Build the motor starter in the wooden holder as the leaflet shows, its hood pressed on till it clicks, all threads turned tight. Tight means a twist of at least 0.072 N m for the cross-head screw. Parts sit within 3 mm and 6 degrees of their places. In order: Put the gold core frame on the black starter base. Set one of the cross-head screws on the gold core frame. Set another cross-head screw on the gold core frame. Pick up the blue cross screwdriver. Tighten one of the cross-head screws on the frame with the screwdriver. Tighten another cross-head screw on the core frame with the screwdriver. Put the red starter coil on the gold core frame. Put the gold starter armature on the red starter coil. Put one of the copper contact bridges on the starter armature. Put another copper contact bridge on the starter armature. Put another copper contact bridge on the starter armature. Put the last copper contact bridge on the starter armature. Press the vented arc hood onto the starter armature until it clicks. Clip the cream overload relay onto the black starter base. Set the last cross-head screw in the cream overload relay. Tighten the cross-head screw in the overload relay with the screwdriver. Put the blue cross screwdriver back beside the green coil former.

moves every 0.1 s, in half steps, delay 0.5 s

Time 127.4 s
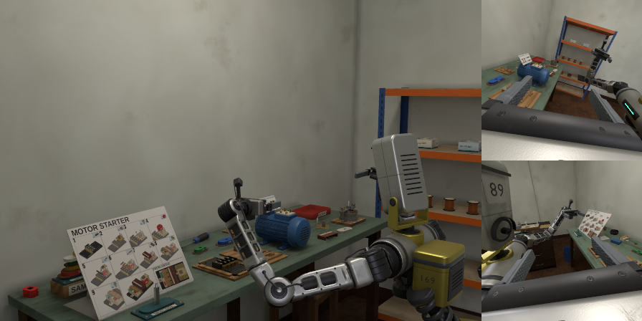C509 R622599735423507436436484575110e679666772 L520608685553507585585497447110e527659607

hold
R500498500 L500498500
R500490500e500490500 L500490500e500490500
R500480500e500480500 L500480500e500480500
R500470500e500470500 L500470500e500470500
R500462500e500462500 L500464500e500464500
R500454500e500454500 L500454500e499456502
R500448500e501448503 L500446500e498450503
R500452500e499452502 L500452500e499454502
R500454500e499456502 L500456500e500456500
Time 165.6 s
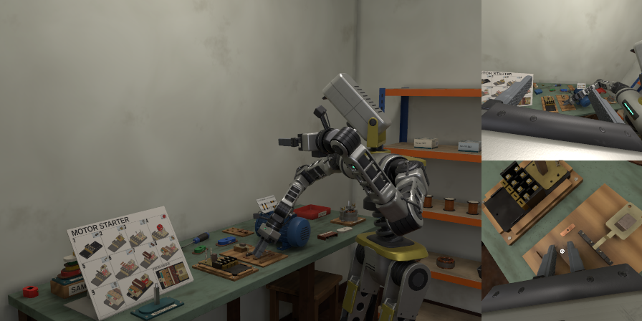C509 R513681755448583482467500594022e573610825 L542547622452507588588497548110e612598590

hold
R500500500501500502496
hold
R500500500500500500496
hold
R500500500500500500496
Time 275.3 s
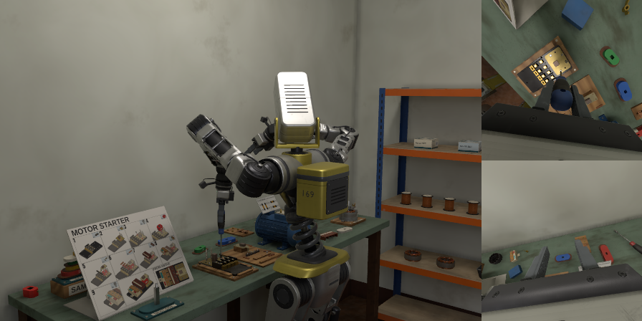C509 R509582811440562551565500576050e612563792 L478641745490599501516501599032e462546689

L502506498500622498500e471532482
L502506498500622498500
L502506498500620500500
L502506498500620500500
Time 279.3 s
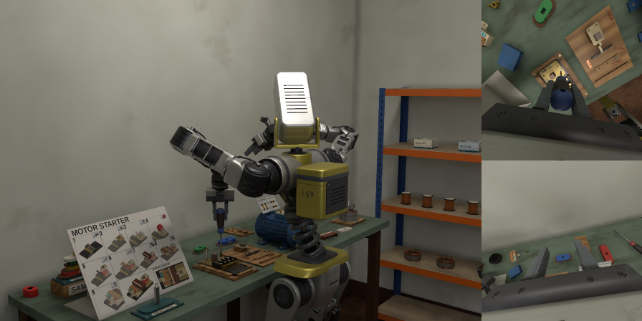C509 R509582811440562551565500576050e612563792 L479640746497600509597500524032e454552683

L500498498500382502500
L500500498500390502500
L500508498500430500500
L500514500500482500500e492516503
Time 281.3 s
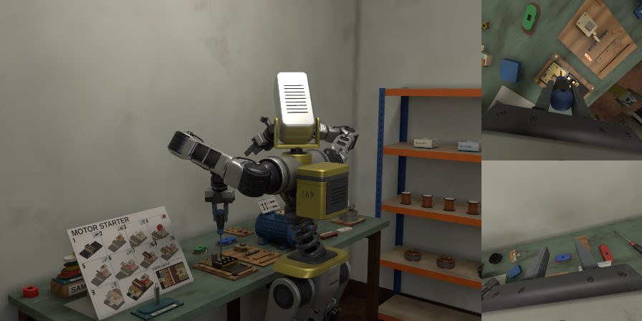C509 R509582811440562551565500576050e612563792 L479642746504600509590500457032e449559680

L500506498500622500500
L498506498500622498500
L498506498500622498500
L498506496502622500500e509510517
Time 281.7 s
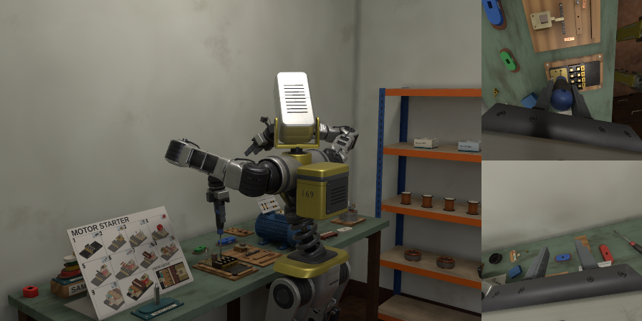C509 R509582811440562551565500576050e612563792 L479642745510599502515500401032e447565680

L498506498502622500500
L498506498500614500500
L498506500500574500500
hold
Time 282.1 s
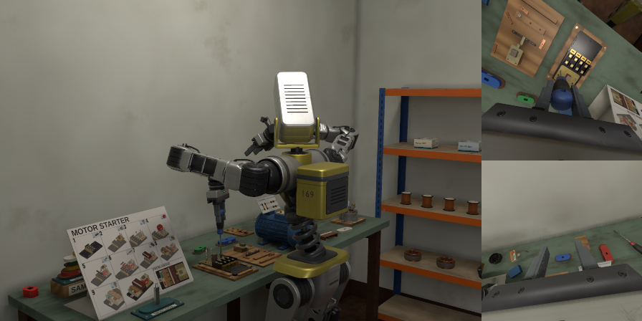C509 R509582811440562551565500576050e612563792 L479642745508599493434500425032e448570683

hold
hold
L500498500500496500500
L500492500500484500500
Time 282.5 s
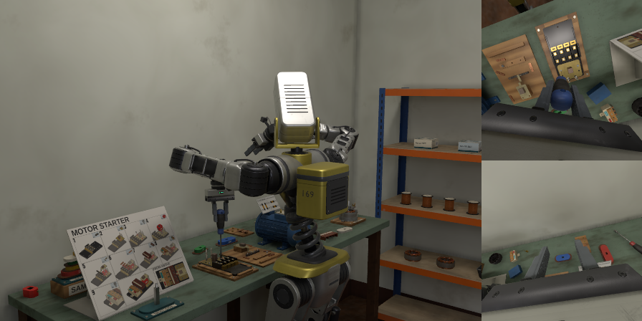C509 R509582811440562551565500576050e612563792 L479642745503599490402500479032e450571686

L500490500500446500500
L500494500500406500500e493490487
L502498500500386500500
L502500502500384500500
L502500502500384500500e495482488
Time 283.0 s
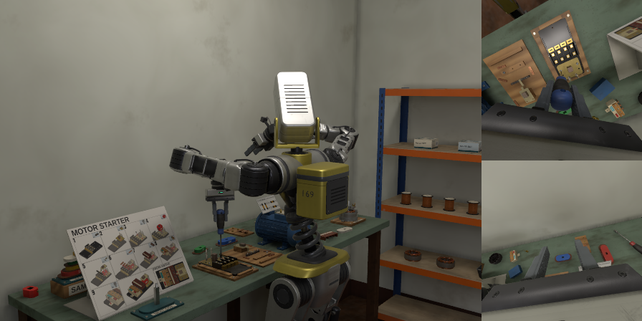C509 R509582811440562551565500576050e612563792 L479641745503599490403500474032e450571686

L500500502500382500500
L500498502500382500500
L500500502500382500500
L498500502500382500500e504470494
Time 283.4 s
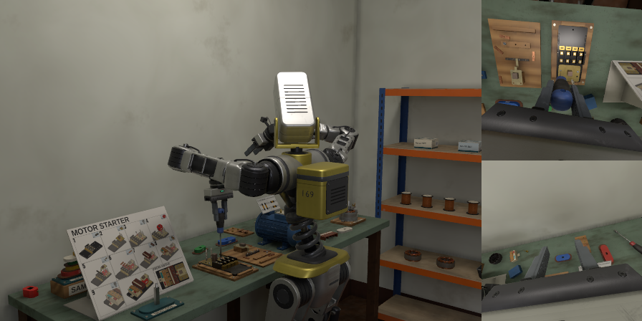C509 R509582811440562551565500576050e612563792 L479640745509599494439500421032e448569683

L500500502498382500500
L500498502498382500500
L498500502500382500500
L498500500500382502500
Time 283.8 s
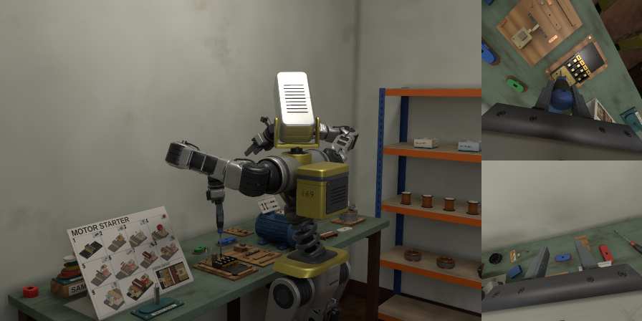C509 R509582811440562551565500576050e612563792 L479640745510599503530500405032e447565680

L498498500498382502500
L498498500498382500500e529464518
L498500500500382500500
L498500498500382500500
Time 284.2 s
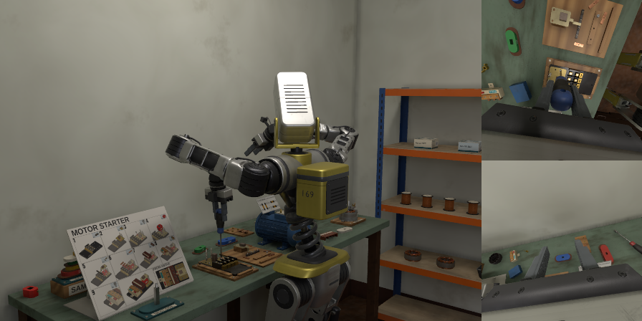C509 R509582811440562551565500576050e612563792 L479640746505599509587500451032e449558680

L498500498500382502500
L498498500500382502500
L500498498500382500500
L500500498500382500500e533482520
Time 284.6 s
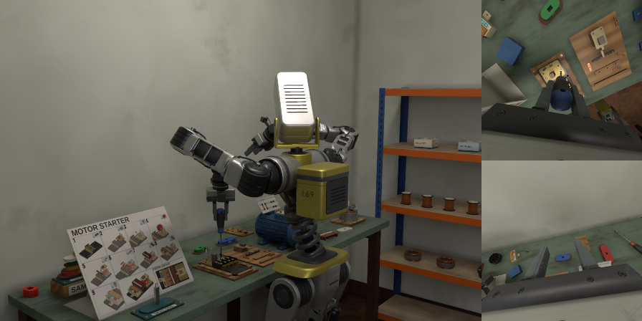C509 R509582811440562551565500576050e612563792 L478640746497600509594500534032e455551683

L500502498500392500500
L500506500500432500500
L500512500500482500500
L500512500500544500500
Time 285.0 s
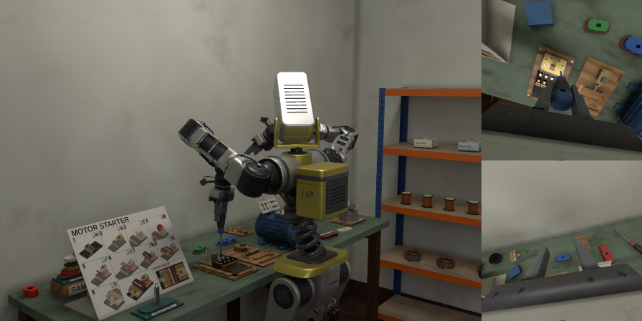C509 R509582811440562551565500576050e612563792 L478640745490599503536501593032e461547688

L500506500500592500500
L500506502500614498500
L500506502500620498500
L502506500500622498500
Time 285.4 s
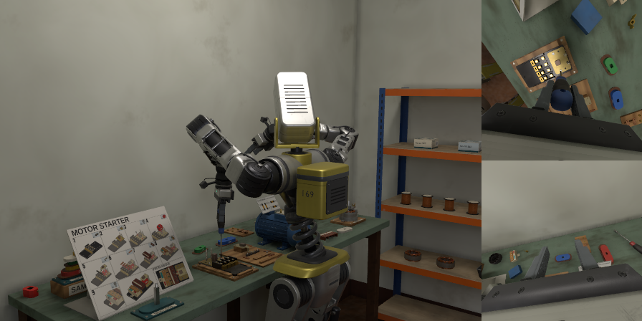C509 R509582811440562551565500576050e612563792 L478641745491600497475501597032e465545691

L502506500500622498500e468524478
L502506500500622498500
L502506500500622498500
L502506498500622500500
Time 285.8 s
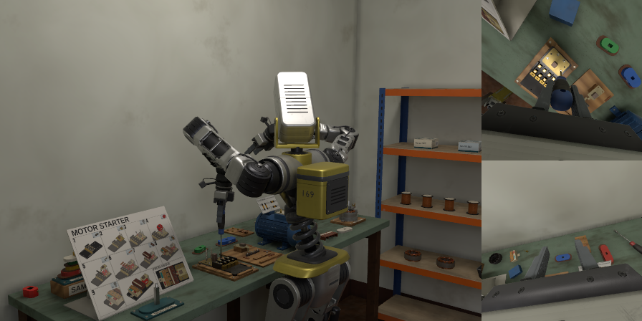C509 R509582811440562551565500576050e612563792 L478642746491600503537501593032e460548687

L502506498500622498500
L502506498500620498500e479534488
L502506498500620498500
L502506498500622500500
